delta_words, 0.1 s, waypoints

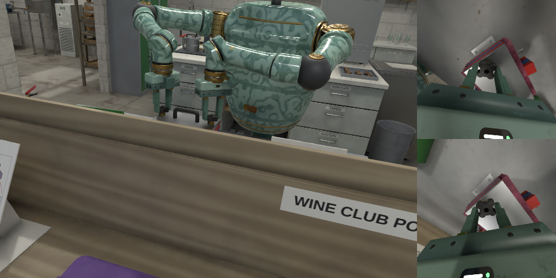R -133 366 1017, 0 100 0, 72 0 70, 36. L 34 367 969, -1 100 0, -91 -1 -42, 36. Base. Camera 527, 3 42 91, 100 -7 0

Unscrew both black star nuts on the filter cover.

R left 2 away 1 ccw 17 tipleft 1 close 36 L right 1 near 1 ccw 16 close 9 B501500500
